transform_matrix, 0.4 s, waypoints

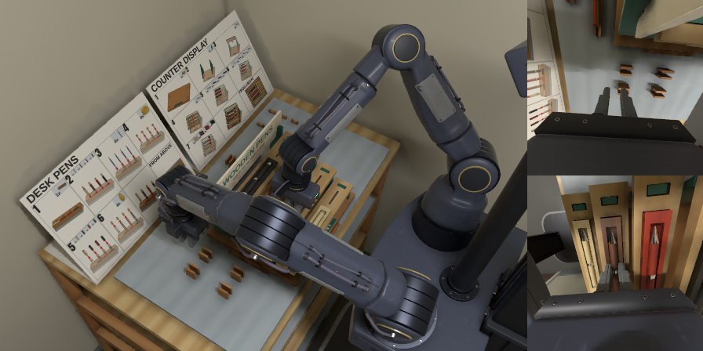R 399 36 946, 0 0 -100, 100 0 0, 12. L 574 248 944, 0 0 -100, -100 0 0, 18. Base. Camera 67 712 2058, 32 -52 -79, -84 -54 1
right matrix: 0.001 1.000 -0.002 0.399 1.000 -0.001 0.001 0.036 0.001 -0.002 -1.000 0.946; gripper: 0.012
left matrix: -0.003 -1.000 0.001 0.574 -1.000 0.003 -0.004 0.248 0.004 -0.001 -1.000 0.944; gripper: 0.018
base: 0.000 0.000 0.000

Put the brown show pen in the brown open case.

right matrix: 0.000 1.000 0.001 0.399 1.000 0.000 0.002 0.036 0.002 0.001 -1.000 0.946; gripper: 0.027
left matrix: -0.002 -1.000 0.001 0.574 -1.000 0.002 -0.001 0.247 0.001 -0.001 -1.000 0.944
